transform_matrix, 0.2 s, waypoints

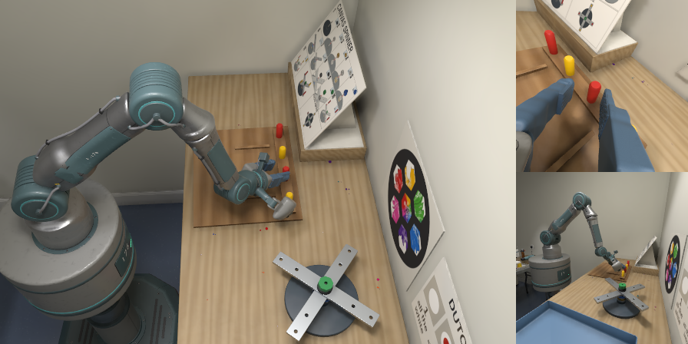R 630 208 78, 59 57 -57, 69 -72 -1, 45. Base. Camera 547 -657 1260, 0 60 -80, 100 0 0
matrix: 0.419 0.691 0.589 0.630 0.392 -0.723 0.568 0.208 0.819 -0.007 -0.574 0.078; gripper: 0.045
base: 0.000 0.000 0.000

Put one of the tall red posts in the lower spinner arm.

matrix: 0.419 0.691 0.589 0.637 0.393 -0.723 0.568 0.216 0.818 -0.007 -0.575 0.069; gripper: 0.031
